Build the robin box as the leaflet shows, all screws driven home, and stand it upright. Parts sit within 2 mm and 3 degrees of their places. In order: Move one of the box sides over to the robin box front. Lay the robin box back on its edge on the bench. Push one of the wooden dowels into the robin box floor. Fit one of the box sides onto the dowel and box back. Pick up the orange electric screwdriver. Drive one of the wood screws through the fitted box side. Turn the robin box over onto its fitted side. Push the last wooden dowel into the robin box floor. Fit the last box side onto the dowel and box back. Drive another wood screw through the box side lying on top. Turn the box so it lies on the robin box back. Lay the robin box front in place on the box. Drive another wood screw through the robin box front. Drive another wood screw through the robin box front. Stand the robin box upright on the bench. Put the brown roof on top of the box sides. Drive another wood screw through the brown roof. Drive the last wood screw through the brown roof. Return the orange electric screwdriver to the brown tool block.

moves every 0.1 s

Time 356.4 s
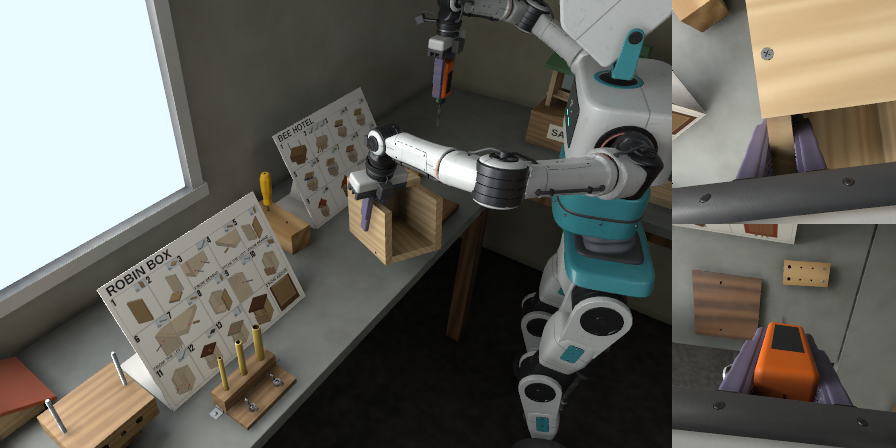C538 R575667621500600500563500578042e641621651 L516704512491599514593503536018e566627442

L499466481496520500500
L500467482496520501500
L500469483495519502500e506487494
L500471483495519503500e506487494
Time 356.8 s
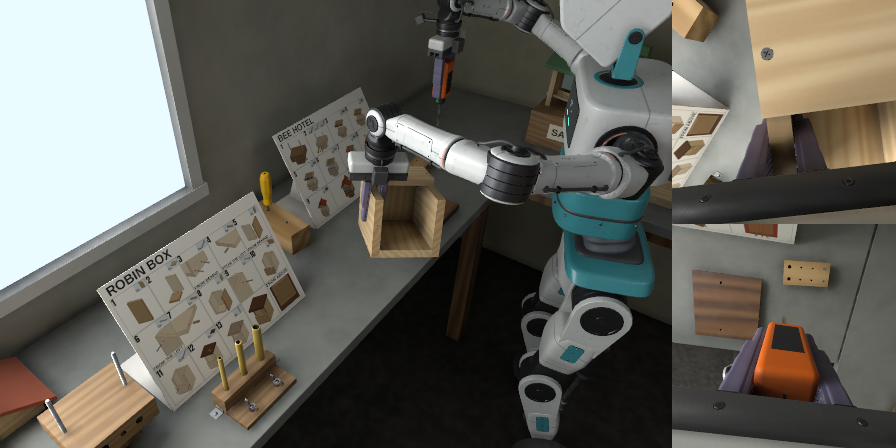C538 R575667621500600500563500578042e641620651 L516691503491599507600509504018e569622439

L499474485495519504500e507489493
L498477486494518505500e506491494
L498480488494518506500e506492493
L498482491494517507500
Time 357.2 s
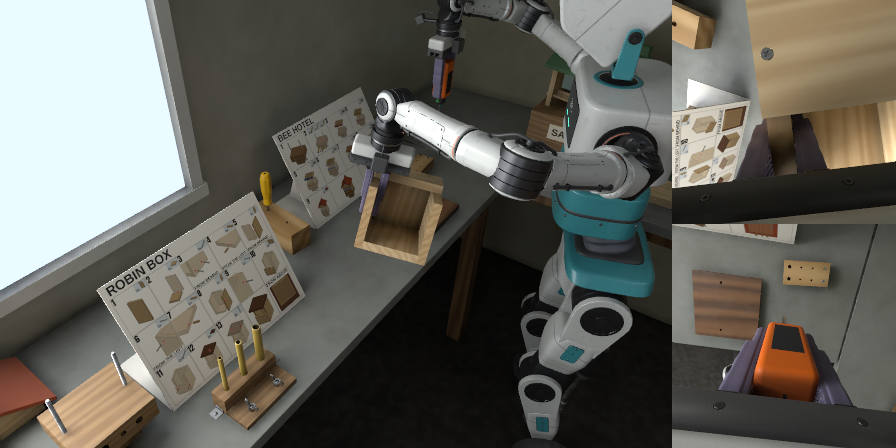C538 R575667621500600500563500578042e641620651 L514682497481598502594519473018e572618435

L497486493492516508500
L496489496492516509500
L495493499491515509500
L494496500490514509500
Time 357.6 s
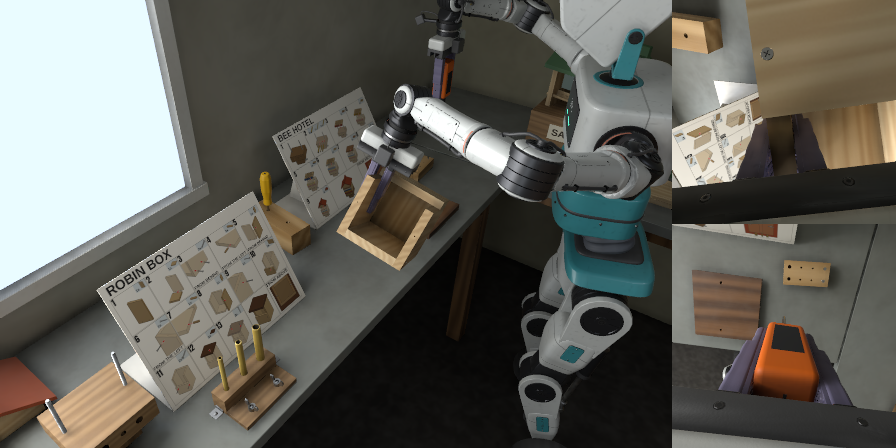C538 R575667621500600500563500578042e641621651 L511678495464593496580529447018e574616432

L493500503490514510500
L492504506489513511500
L492508509488511511500
L491511511487510511500
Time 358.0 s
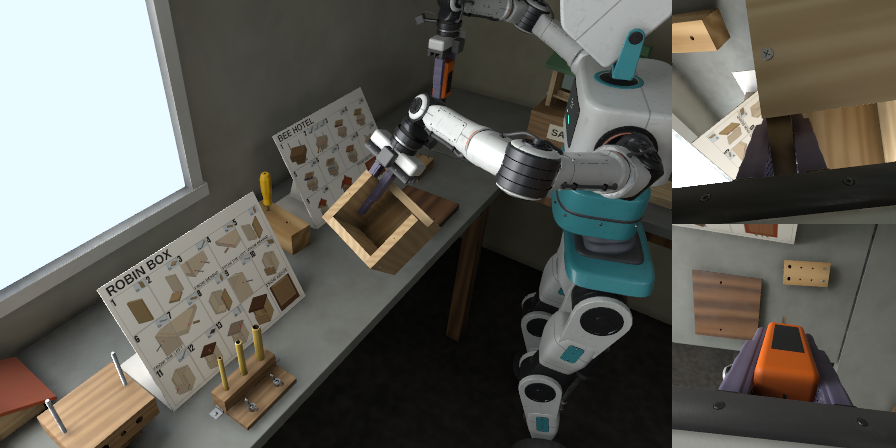C538 R575667621500600500563500578042e641620651 L507681498445583491561533428018e573617434

L489514514486510512500
L487517516485510512500e486502530
L487520519485508511500e484505537
L486522521484507512500e483510544
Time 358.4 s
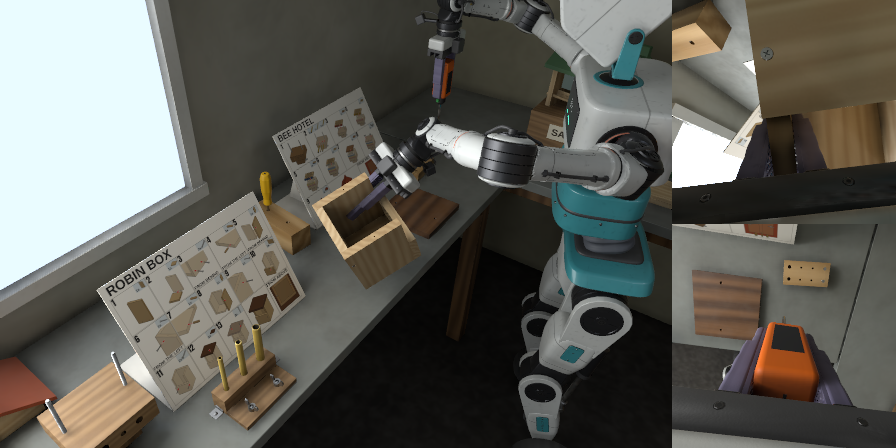C538 R575667621500600500563500578042e641620651 L501690505427567486542528414018e567619446

L485525523483507512500e484515551
L483528525482506512500
L483530527481504511500
L484530527482504510500
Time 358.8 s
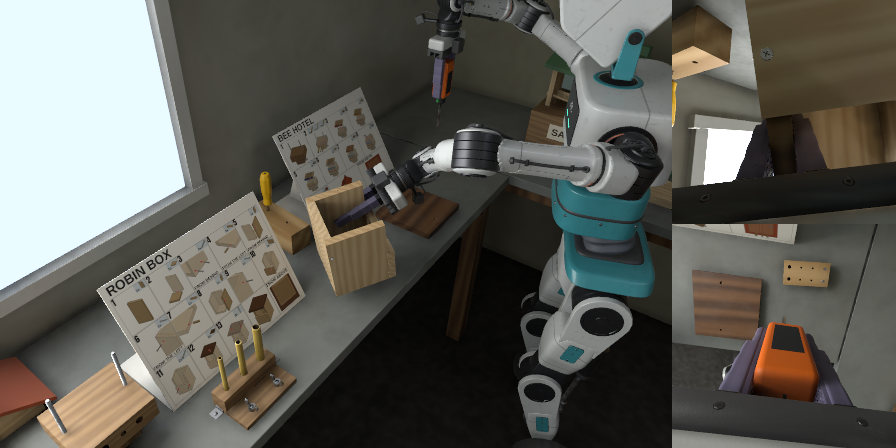C538 R575667621500600500563500578042e641621651 L493704517414546479530513405018e561630470

L487523522485503508500
L491515515489501506500
L496505507493500503500
hold
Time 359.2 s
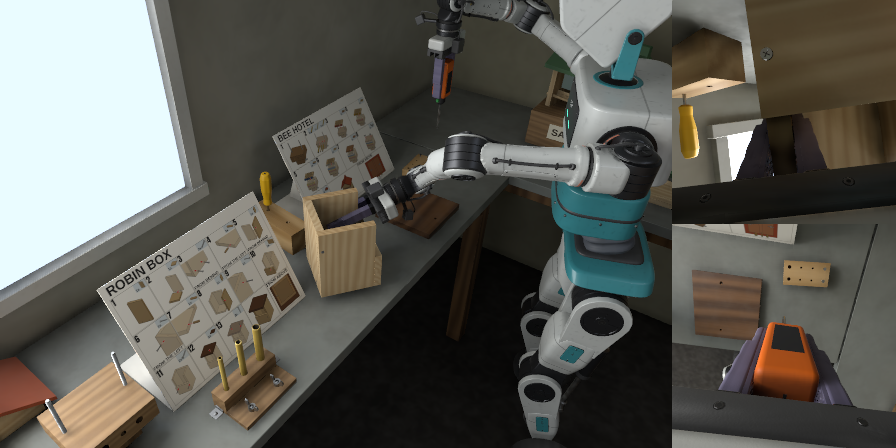C538 R575667621500600500563500578042e641621651 L490714525409535477526502403018e562641485

hold
L500496498497500501500
hold
hold
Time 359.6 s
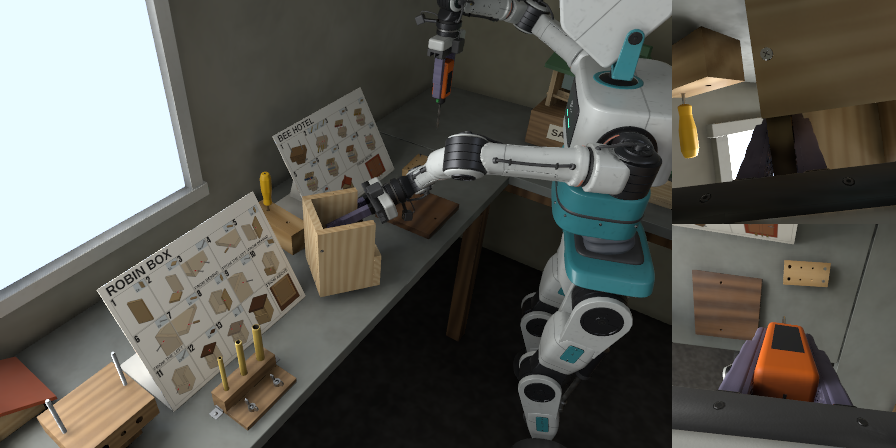C538 R575667621500600500563500578042e641621651 L489713525409535476526502403018e562640485

L501497499497499500500
hold
L502497500497500500500
hold
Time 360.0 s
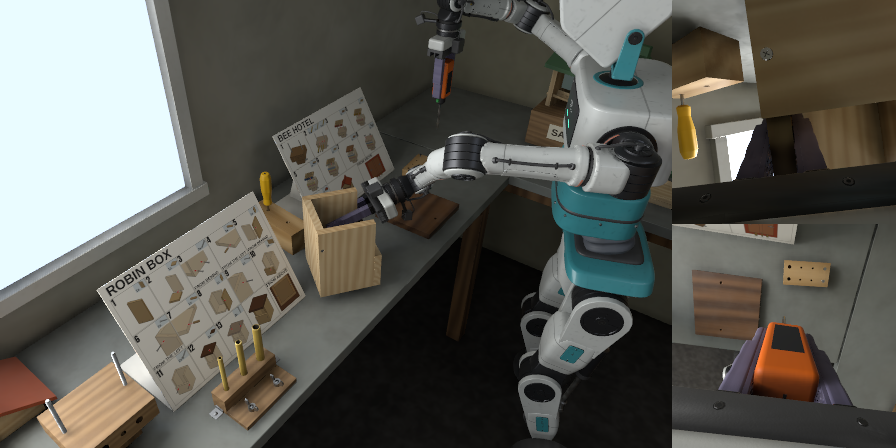C538 R575667621500600500563500578042e641621651 L489713524409535475526501404018e562641485

L501496499
hold
hold
hold
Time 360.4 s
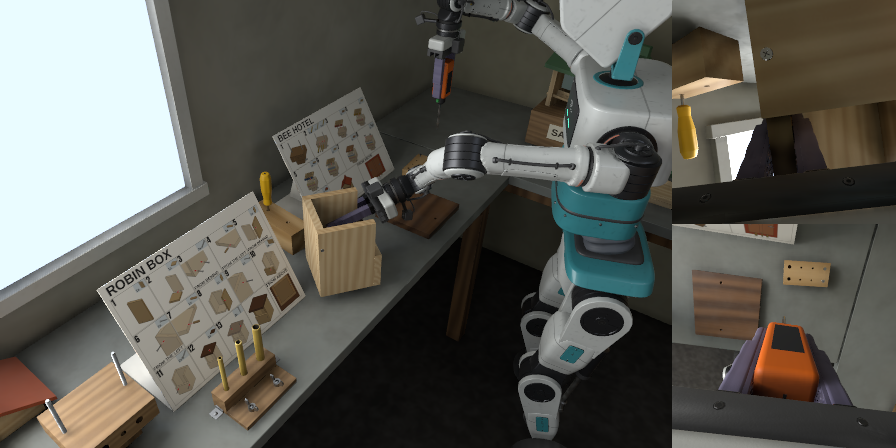C538 R575667621500600500563500578042e641621651 L489713524409535476526501404018e562640485

L501507499496500501500
L502517499
L503518499496500500500
L502511499
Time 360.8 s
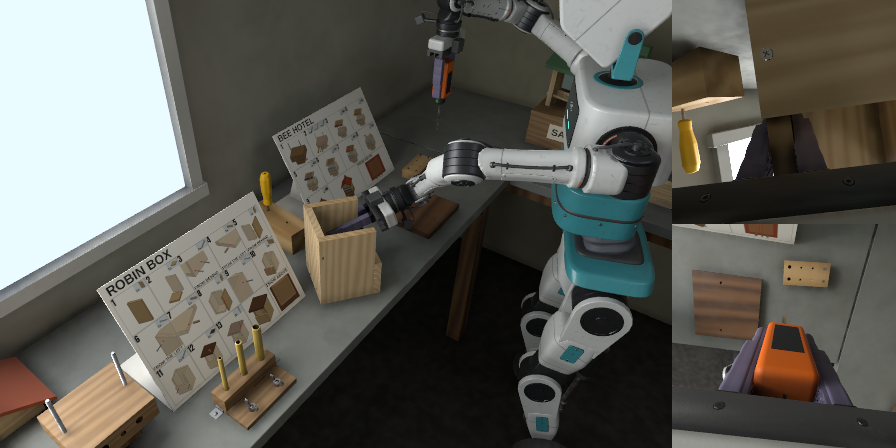C538 R575667621500600500563500578042e641621651 L489720524409533475526499404018e563645487

L501504499
hold
L501498500
hold
L501500500500500500526
hold
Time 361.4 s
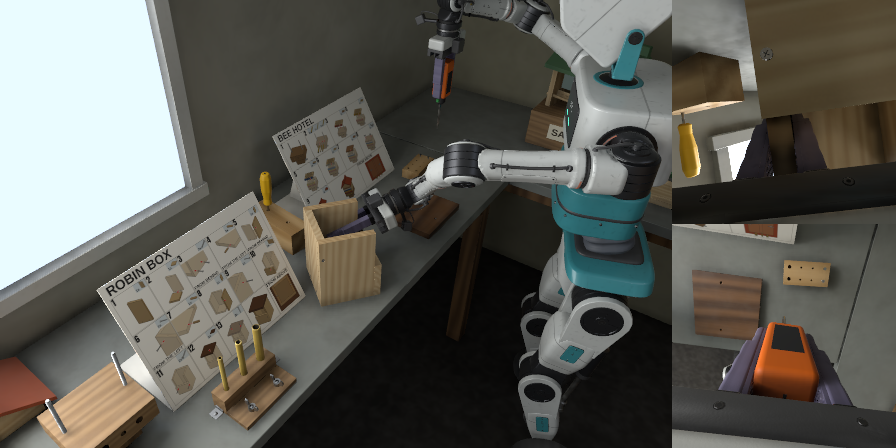C538 R575667621500600500563500578042e641621651 L489721524409534475526500404018e563647487

hold
hold
hold
hold
hold
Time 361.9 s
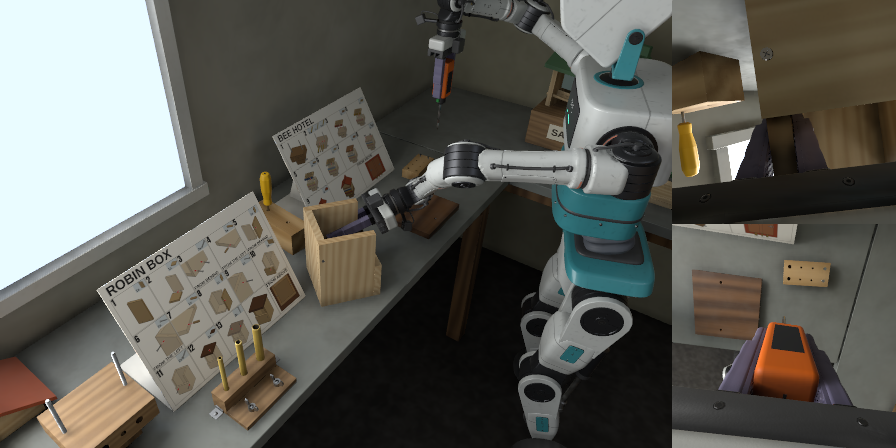C538 R575667621500600500563500578042e641621651 L489721524409534475526499404028e563647487

hold
L502500500
L510497502
L521492506
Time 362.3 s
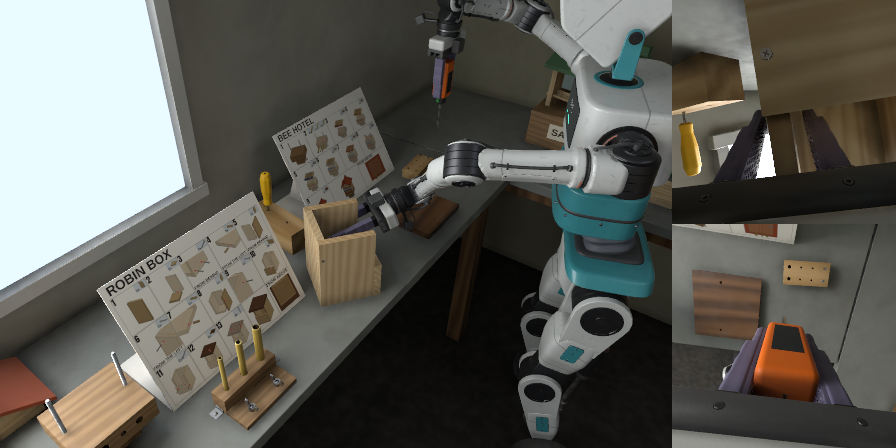C538 R575667621500600500563500578042e641621651 L491720524409534475526498404044e563646488

L531488509
L538486511
L541485512
L539485512
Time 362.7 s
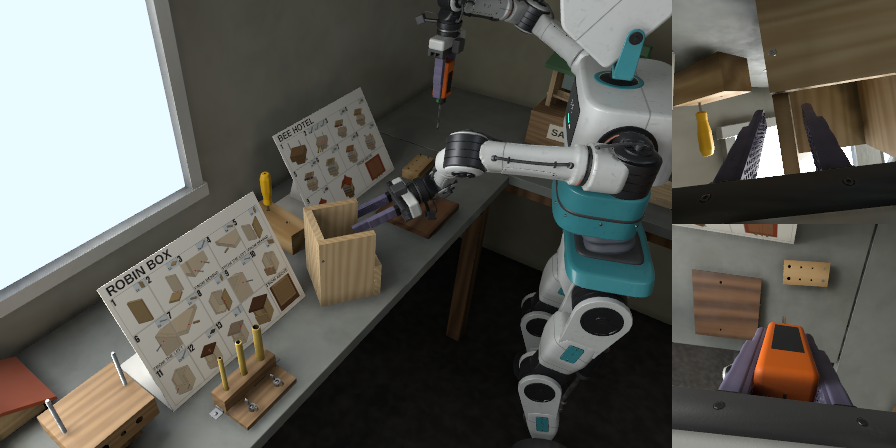C538 R575667621500600500563500578042e641621651 L507714529409534475526498403044e563641490

L531488509
L522492507
L512496503
hold
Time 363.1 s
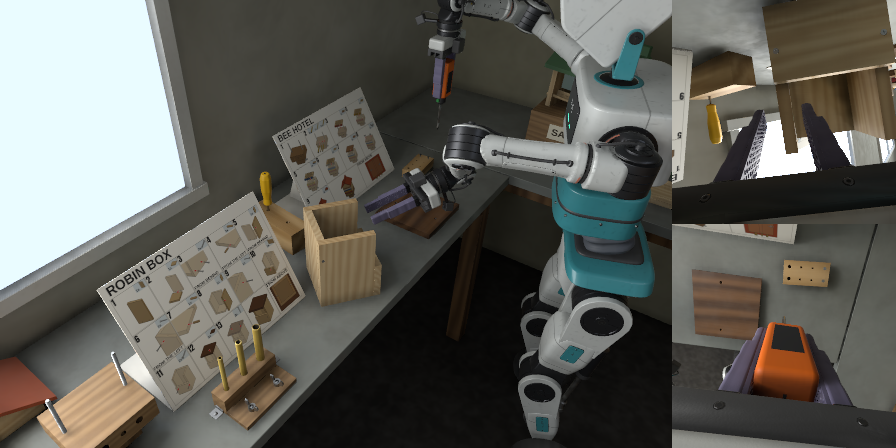C538 R575667621500600500563500578042e641621651 L518711532409534475526498403044e564639493

L500500500
hold
hold
hold
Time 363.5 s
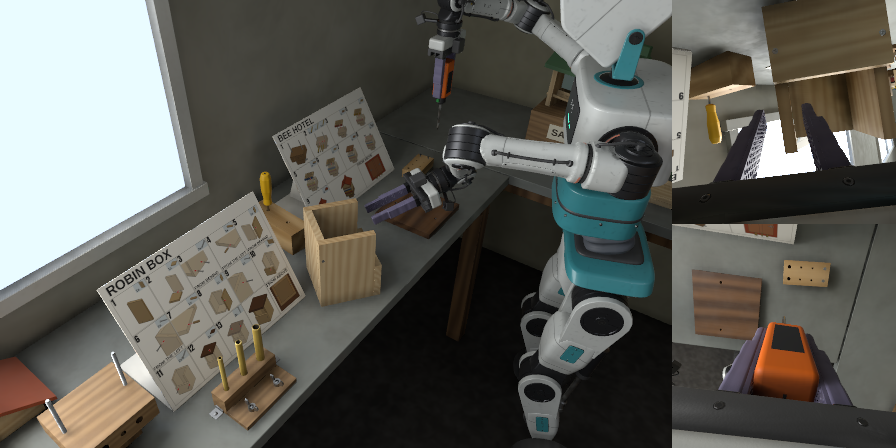C538 R575667621500600500563500578042e641621651 L518711532409534475526498404044e564640493

L502501504504497499500
L504503508509494499500
L506506513515490498500
L508508518519488497500
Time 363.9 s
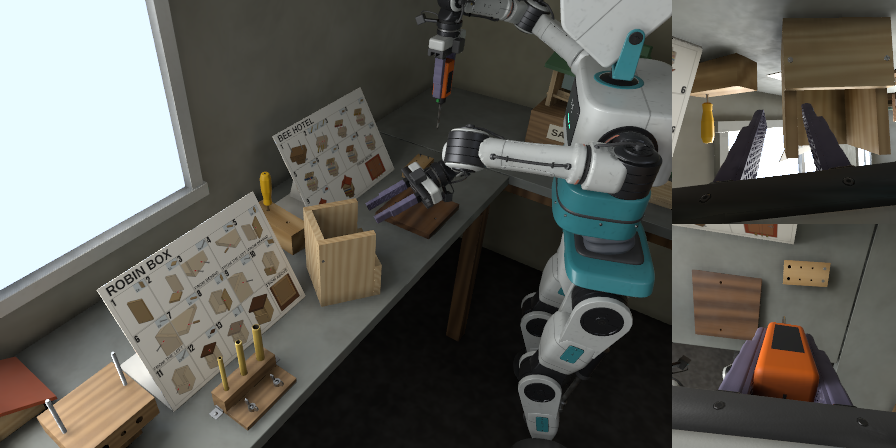C538 R575667621500600500563500578042e641621651 L520713536414541471538514408044e565642495

L510508522522486496500
L511509523524485496500e504508510
L511509524524484496500e505502512
L511509525524484496500
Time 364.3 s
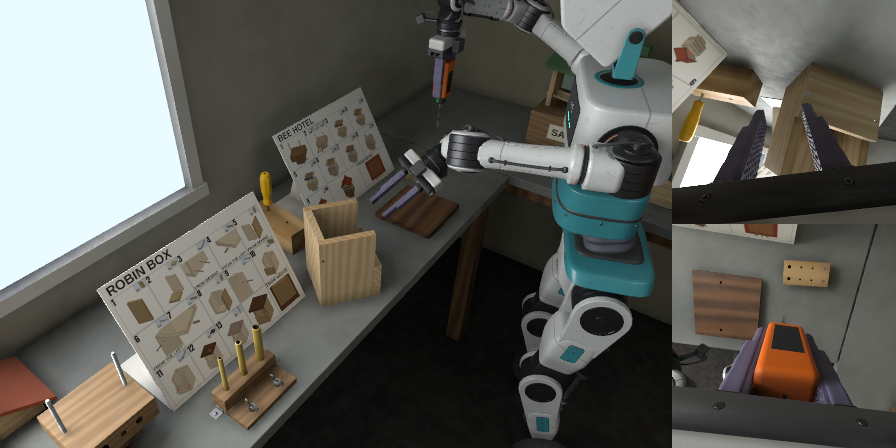C538 R575667621500600500563500578042e641620651 L525717547425558469560540430044e567646499

L511509526525484496500
L511509525525485496512
L511508526524485496500
L510508527524484496537
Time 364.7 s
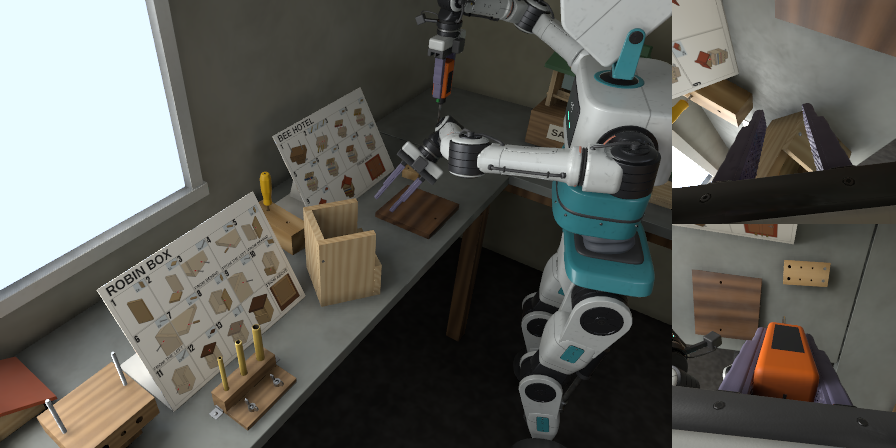C538 R575667621500600500563500578042e641620651 L530720558436573476576555466056e568650502

L510508527524484496500
L510509526524485496523
L510508527525485497500
L510507527525484497500
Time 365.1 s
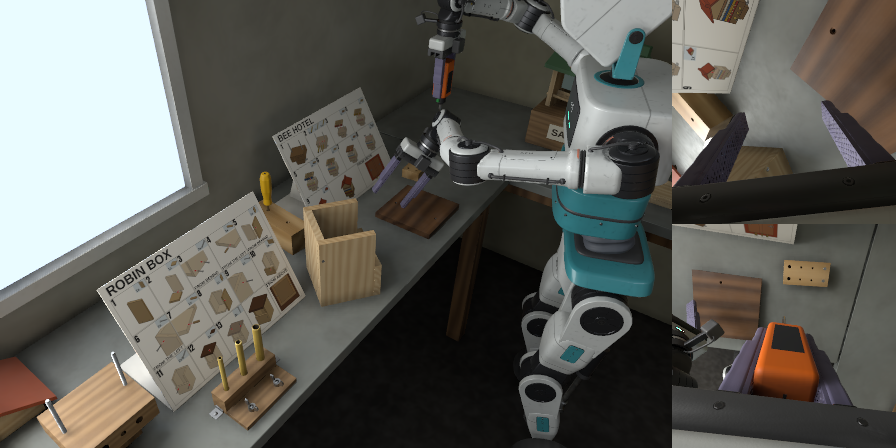C538 R575667621500600500563500578042e641620651 L535724570446584491583555508090e569655502

L510506528525484496500
L510507528524484496500
L510507528524485496500
L509506529525485496500
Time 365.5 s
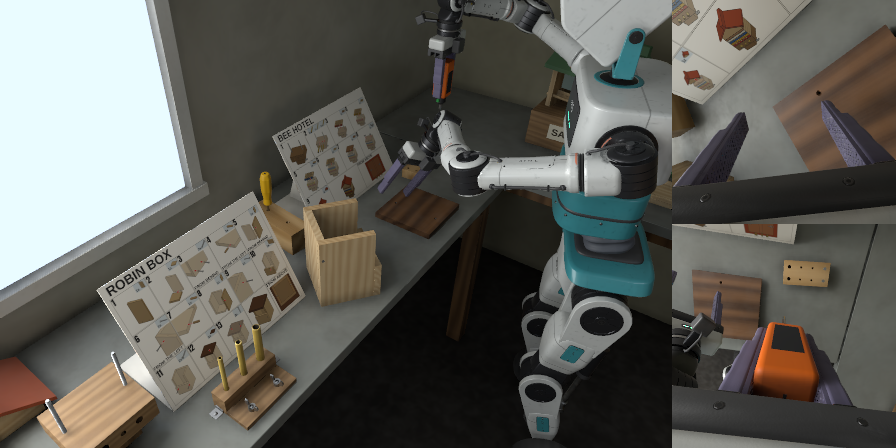C538 R575667621500600500563500578042e641620651 L539727583452587511580539546090e570661501

L509505528525484497500
L509505528524484497500
L508504526522486496500
L507503523520488497500
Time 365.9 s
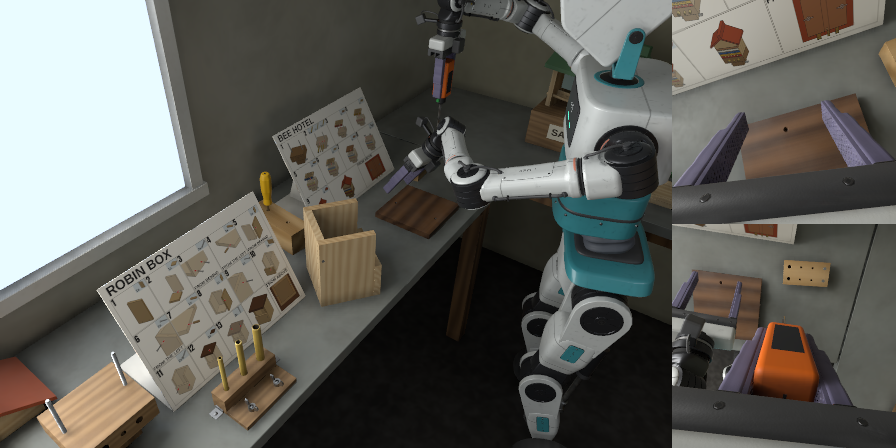C538 R575667621500600500563500578042e641620651 L543729595452583530567512573090e573668500

L505502516515490498500
L504502510510494499500
L502501506505497499500
hold
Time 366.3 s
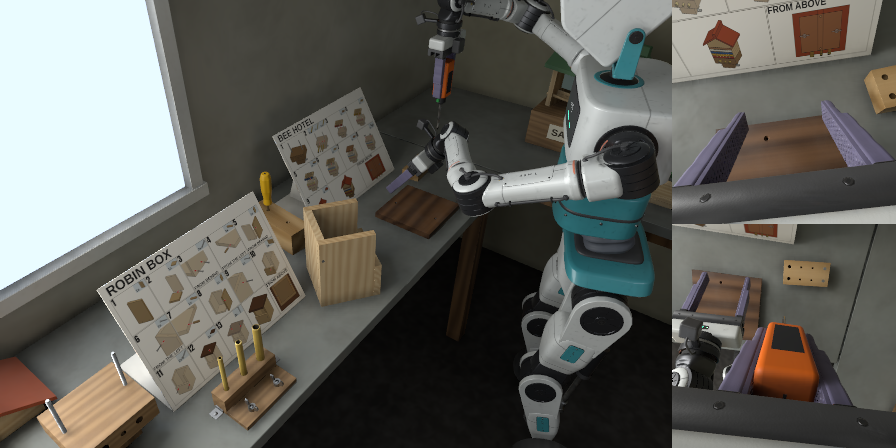C538 R575667621500600500563500578042e641620651 L544730599451580536561501579090e574673499

hold
hold
L490508506501501501500
L482517512
L483525512501501500500
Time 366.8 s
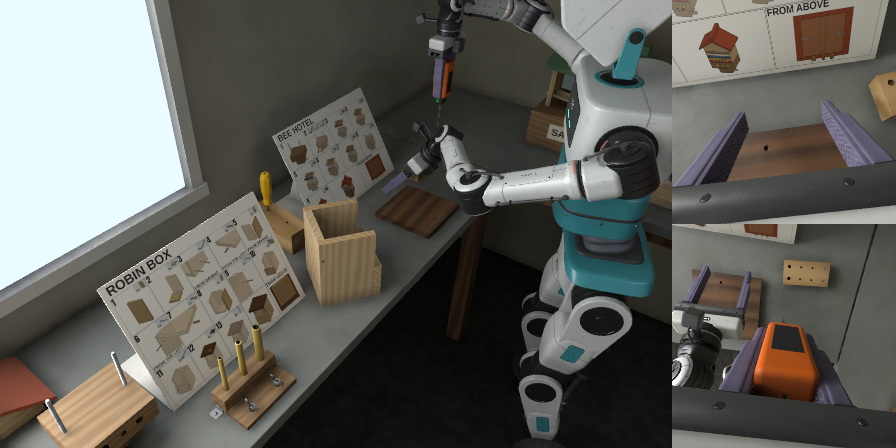C538 R575667621500600500563500578042e641620651 L540734602451579537561501579090e576673502

L489527508e507503510
L498523501e503502504
L506514497501502501500
L514507496500507500500
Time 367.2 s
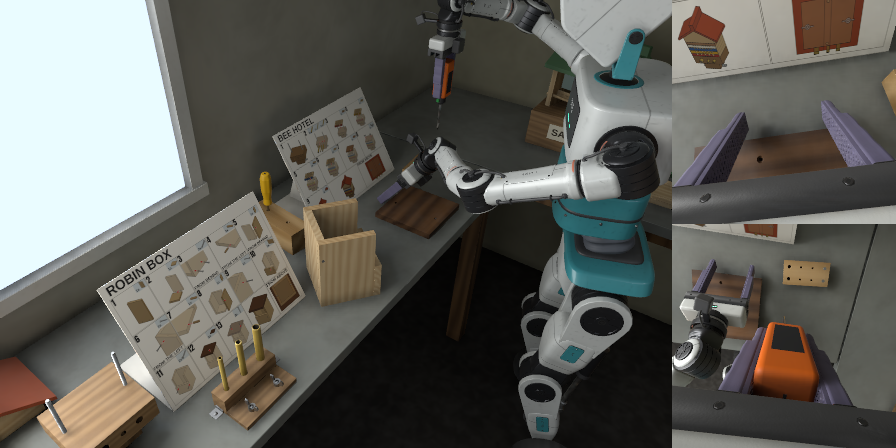C538 R575667621500600500563500578042e641621651 L539743603452578539563500578090e578675503

L519503497500511500500
L524502497500515500500
L527503496499517500500
L528503494499518500500
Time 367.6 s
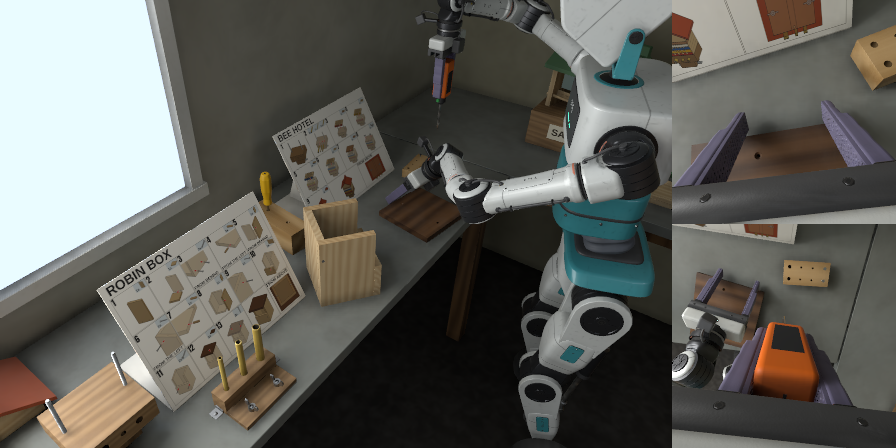C538 R575667621500600500563500578042e641621651 L548743602460578549577500564090e574676495

L528504492498518499500
L527504490498518499500
L526503489498518500500
L525504487498518500500
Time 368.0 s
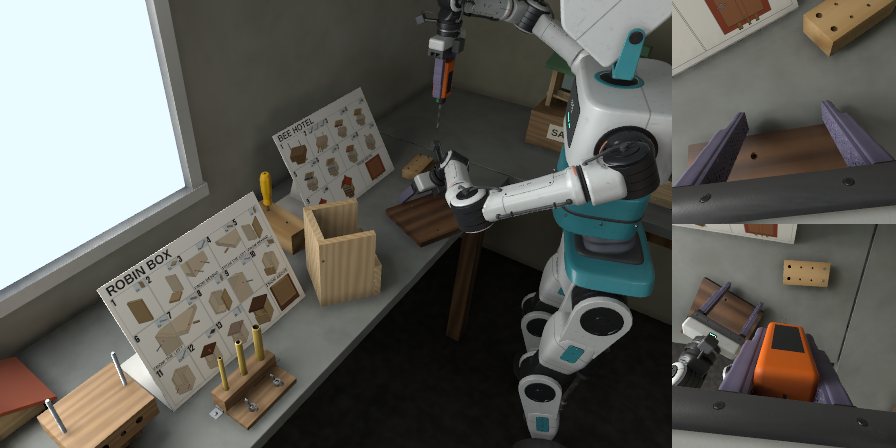C538 R575667621500600500563500578042e641621651 L559743599474578557591500542090e571675487

L525504486498519500500
L524504483498519500500
L522504481498518500500
L520504480498518500500
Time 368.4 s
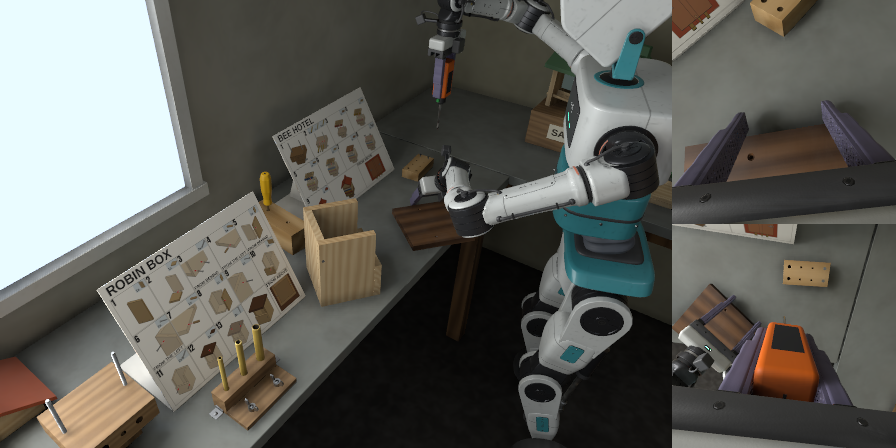C538 R575667621500600500563500578042e641621651 L569743593490578562599500516090e568672478

L519503479499518501500
L518505475498517501500
L514504472498516501500
L508505470497512501500
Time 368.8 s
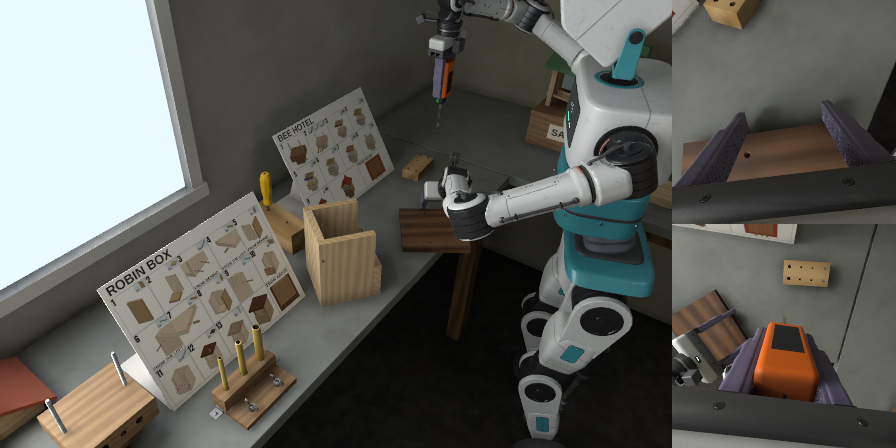C538 R575667621500600500563500578042e641621651 L576743583505577563600500492090e565667469

L503505472497507501500
L500505482
hold
hold
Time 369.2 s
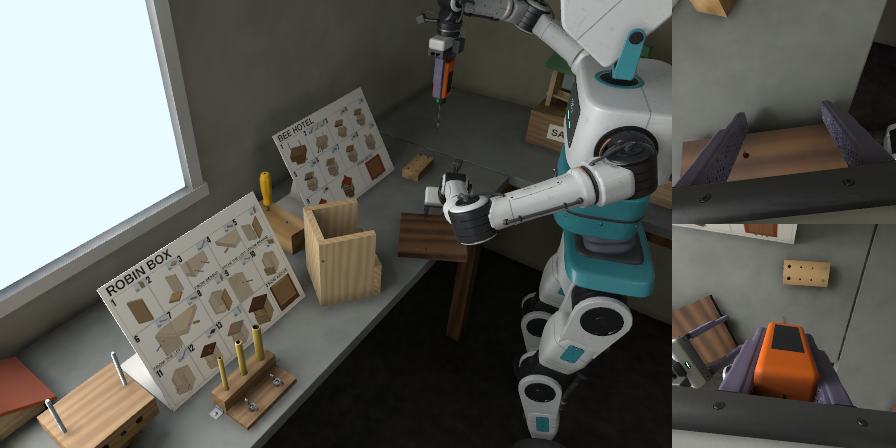C538 R575667621500600500563500578042e641621651 L577743576508578562599501486090e565665464

hold
L500492500
L501480502498499498500
L502473499498496493500
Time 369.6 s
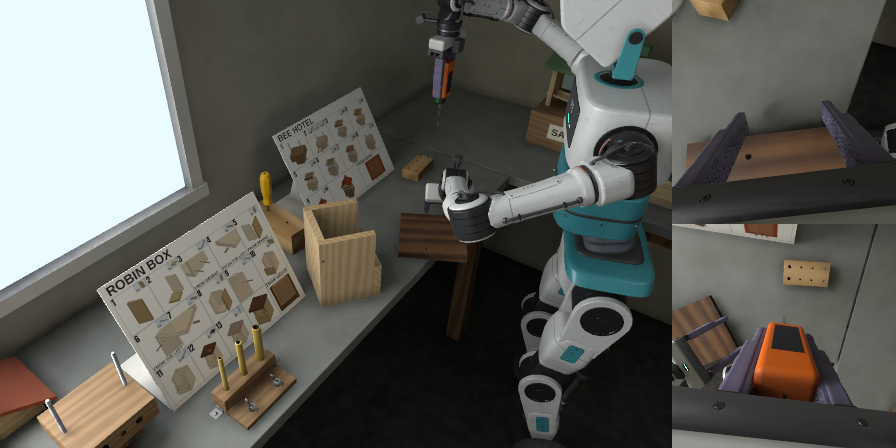C538 R575667621500600500563500578042e641621651 L577739577509579561599500486090e564663464

L505476492497492487500
L507481486496488481500
L509486483495486477500
L510489482495486475500e502498484
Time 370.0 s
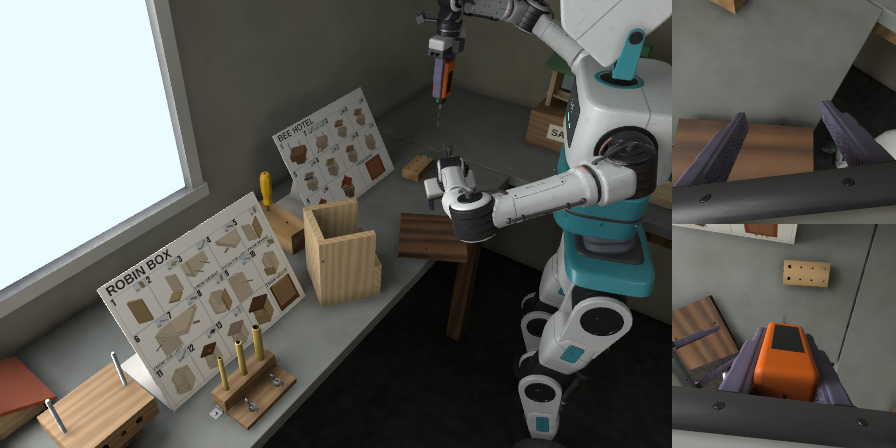C538 R575667621500600500563500578042e641621651 L580730571520579558596473504090e563660459

L511491482494486475500
L510491481494486475500
L510491481494486475500
L510491481493487475500
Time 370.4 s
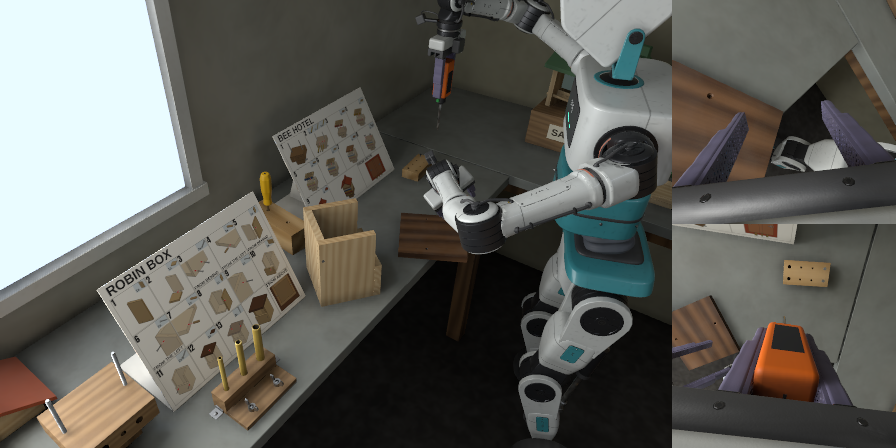C538 R575667621500600500563500578042e641621651 L584726563537573557575440528090e565661451

L510491482493487475500
L510492482493487475500
L510493482493488475500
L510493482493488475500
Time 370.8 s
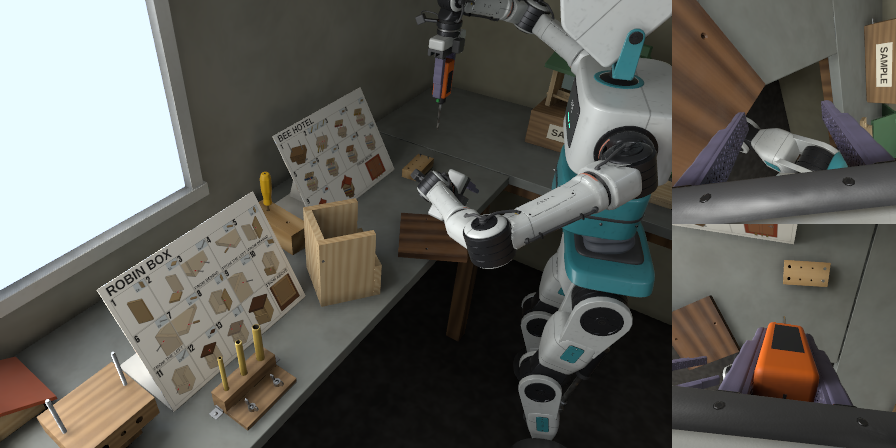C538 R575667621500600500563500578042e641621651 L589722555552563558540422548090e568663444

L510493482493488475500
L510494481493489474500
L509495482493489474500
L508495482493489475500
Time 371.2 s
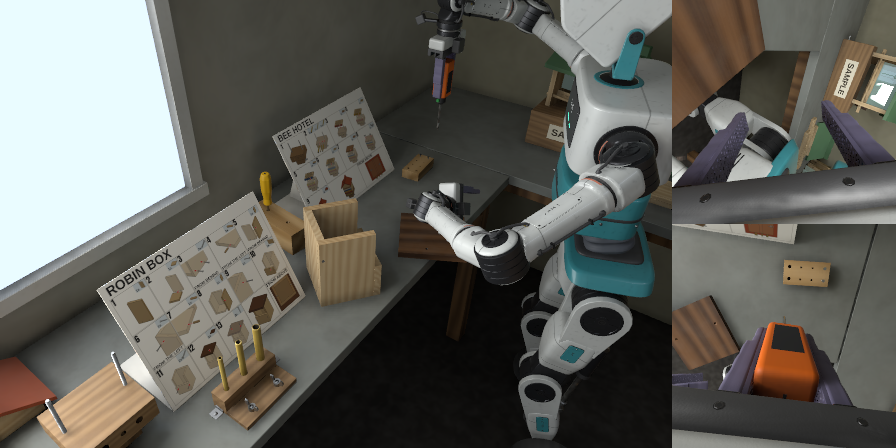C538 R575667621500600500563500578042e641621651 L593720546563547562498421561090e573666436

L508495482493489474500
L508496482493490474500
L508498483493490474500
L508499483493490474500
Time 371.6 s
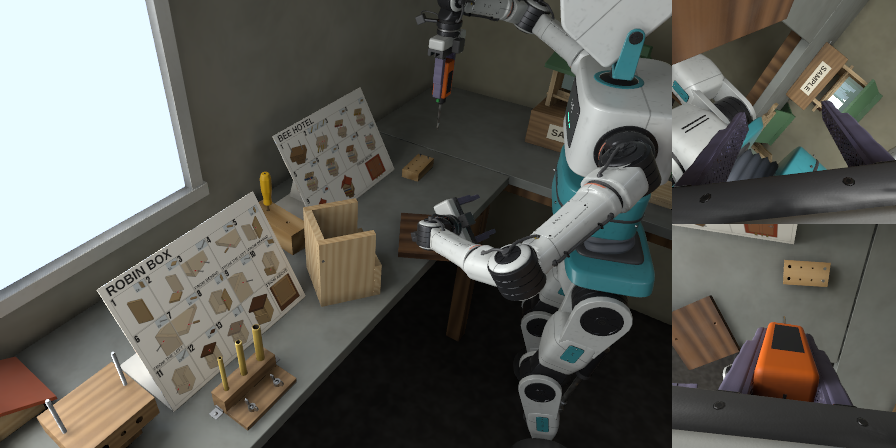C538 R575667621500600500563500578042e641621651 L596718538567528569458438566090e578669428

L507499482493491474497
L506499482494491473500
L506500483494491473486e512503488
L505501484494491474500
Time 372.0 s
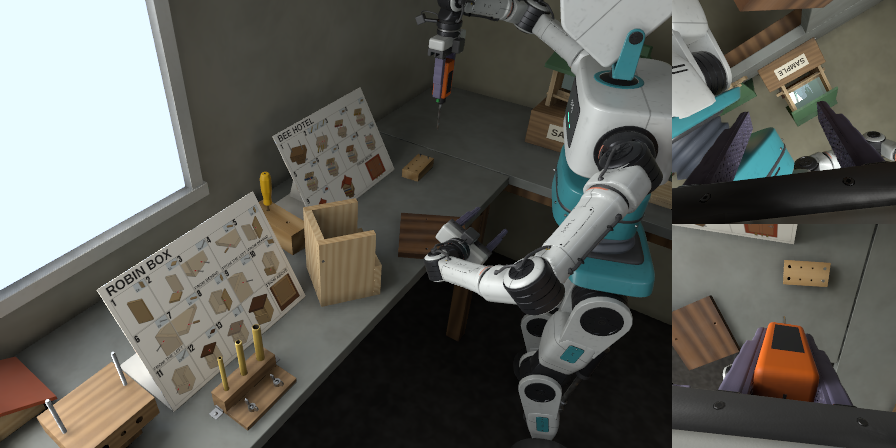C538 R575667621500600500563500578042e641621651 L599717530564509577429469563076e584671422

L504502485494491474482
L504504485494491473500
L503505484494491473489
L503506485494491473500
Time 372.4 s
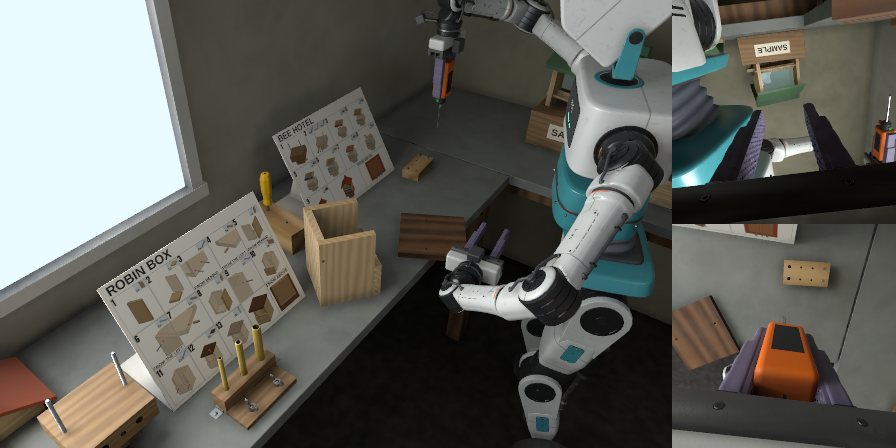C538 R575667621500600500563500578042e641621651 L600719524552493585415508552047e590673417

L502506486495491473495
L501508487495491473500
L500510488495491473500
L499511489496491473500
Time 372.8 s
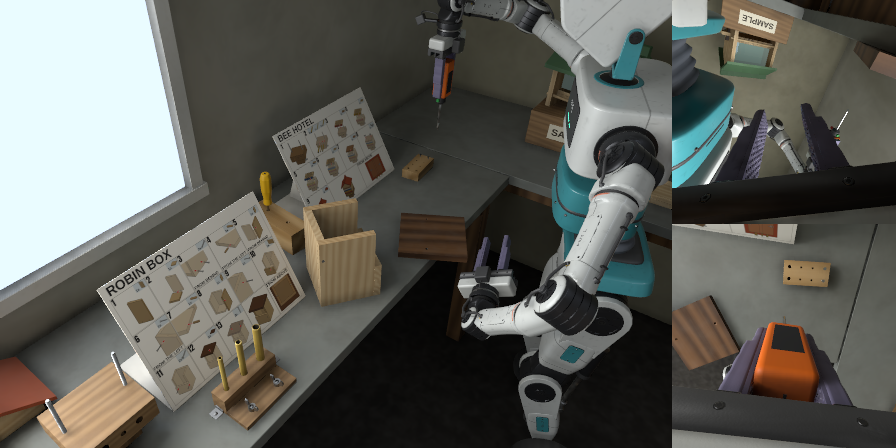C538 R575667621500600500563500578042e641621651 L600723518534483592421548538042e596675413

L498512489496490474500
L497513491495490474500
L496515493495490473500e507503497
L494517495496489473500
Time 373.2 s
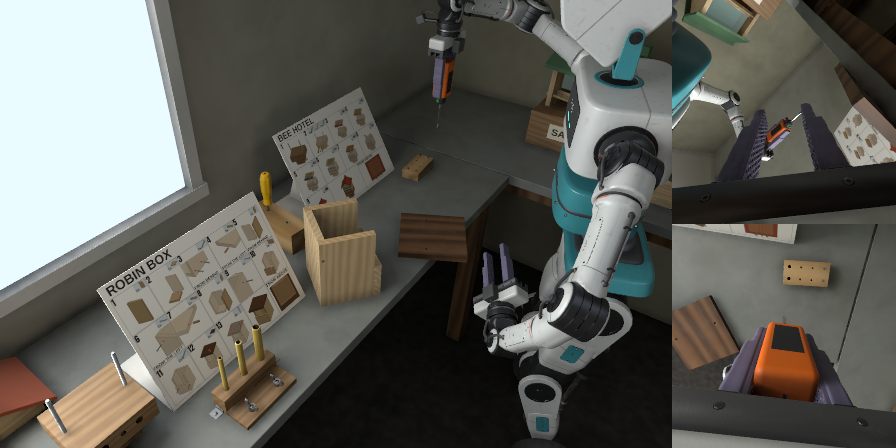C538 R575667621500600500563500578042e641621651 L599729514511481597443579522042e601677411

L492519498495488474500
L490521501495488475500
L488521503495488475500
L487521507495488477500
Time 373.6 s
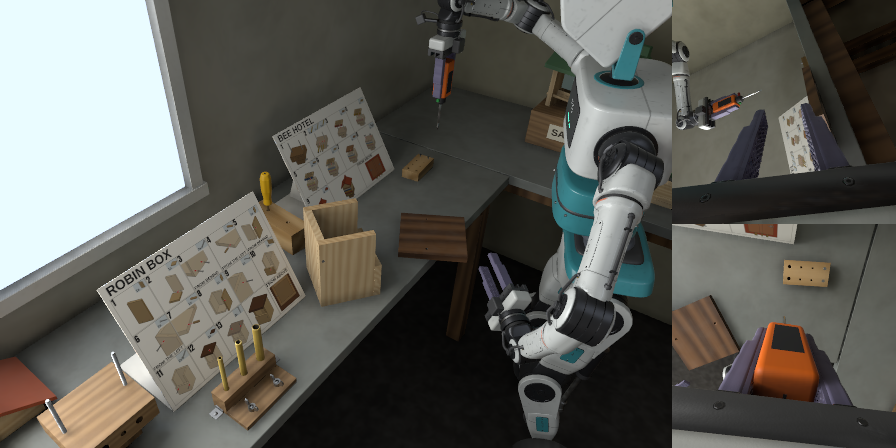C538 R575667621500600500563500578042e641621651 L594738514486489598476597507042e604679411

L486519510495489480500
L488514510496492485500
L492510508497495490500
L496505504
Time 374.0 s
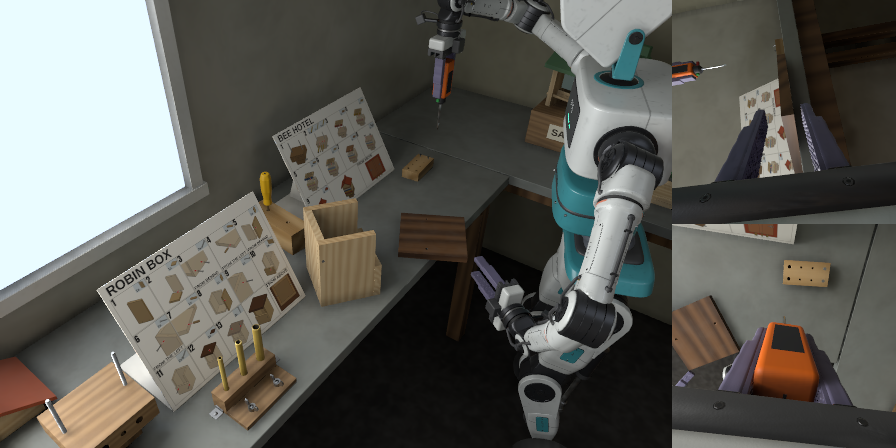C538 R575667621500600500563500578042e641621651 L589744518473500596500600499042e605681411

L499501501499499499500
hold
hold
L492500508501500501500
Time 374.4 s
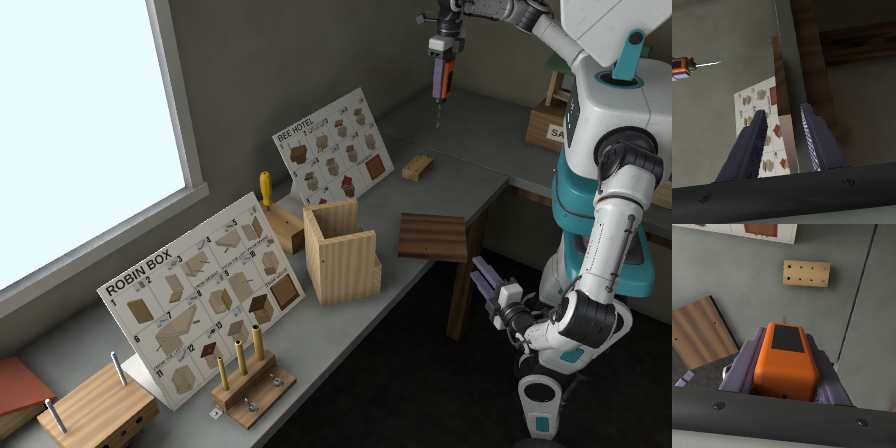C538 R575667621500600500563500578042e641621651 L589745518472502596501600499042e606681411

L485499517
L484499523501500501500
L487500526
L489500528e491510515
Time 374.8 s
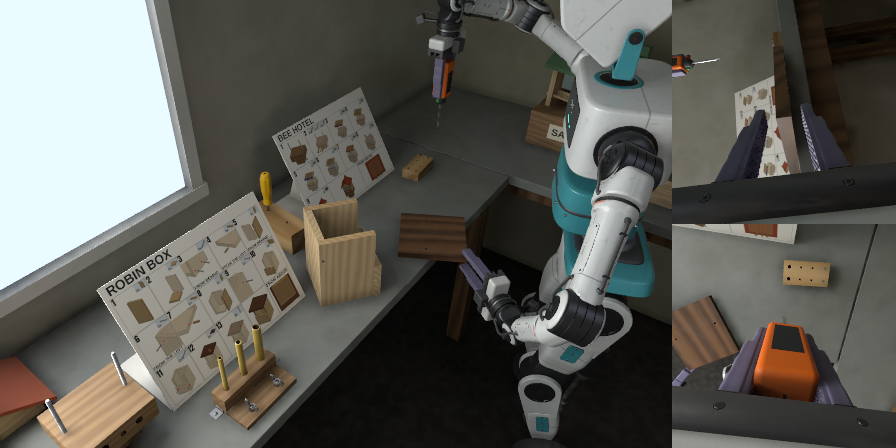C538 R575667621500600500563500578042e641621651 L583745528472499596499600500042e603686416

L490500528
L492500526
L494499522
L497500512
